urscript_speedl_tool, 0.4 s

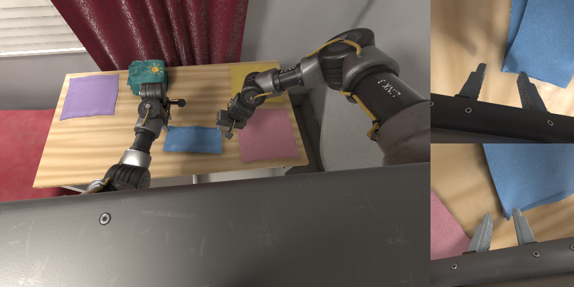R 38 732 395, -27 96 10, -96 -27 5, 32. L -210 728 418, 0 100 0, -4 0 -100, 50. Base. Camera 1616, 0 91 40, 100 0 0

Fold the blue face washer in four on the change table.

speedl(in_tool([-0.004, -0.031, -0.081, -0.20, -0.03, 0.02]), a=5) # right
rq_move(180) # right
speedl(in_tool([-0.006, 0.007, -0.057, 0.05, 0.01, -0.13]), a=5) # left
rq_move(139) # left
set_base([0.000, 0.000, 0.000])
